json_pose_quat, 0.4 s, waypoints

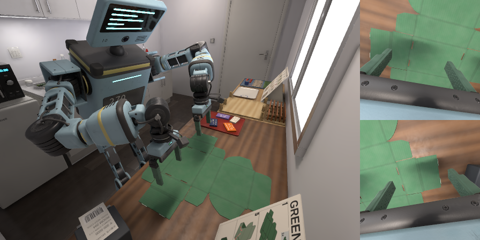R 605 -184 177, 16 3 -99, 18 -98 -1, 110. L 557 110 183, 16 6 -99, 17 -98 -3, 110. Base. Camera 879 -470 586, -55 68 -49, 78 63 0
{"right": {"position": [0.605, -0.184, 0.177], "rotation": [0.010, -0.992, -0.089, -0.083], "gripper": 0.110}, "left": {"position": [0.557, 0.110, 0.183], "rotation": [0.021, -0.993, -0.086, -0.082], "gripper": 0.110}, "base": [0.000, 0.000, 0.000]}

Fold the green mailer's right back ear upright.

{"right": {"position": [0.615, -0.178, 0.165], "rotation": [0.008, -0.992, -0.089, -0.087]}, "left": {"position": [0.557, 0.109, 0.171]}}
